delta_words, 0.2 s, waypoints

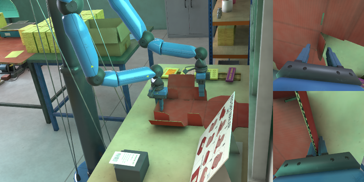R 19 905 1470, 1 100 0, -95 1 32, 8. L 266 874 1537, 0 99 -14, 27 14 95, 55. Base. Camera 925, -6 47 88, 99 12 0

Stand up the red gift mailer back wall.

R down 3 tipleft 1 close 1 L right 0 tipaway 0 close 3 B500500500
